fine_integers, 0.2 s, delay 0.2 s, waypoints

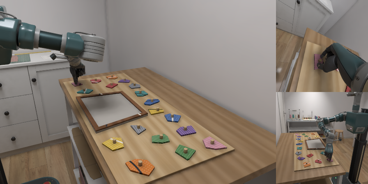R 387 203 30, 0 0 -100, 34 94 0, 11, tips 15 28 124, 16 66 126, 6 44 75, -10 40 66, -21 39 60. Base. Camera 169 -1063 460, 41 83 -38, 90 -44 -1
38726,20288,3004,5396,30922,40,1146,1528,2842,12449,1551,6570,12567,621,4404,7452,-1046,4037,6621,-2092,3911,5953,0,0,0

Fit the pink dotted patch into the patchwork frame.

38711,20263,3194,5487,30959,-12,571,1528,3291,12449,1493,6269,12495,609,4367,7452,-1014,4050,6623,-2090,3839,5975,-79,-29,-5
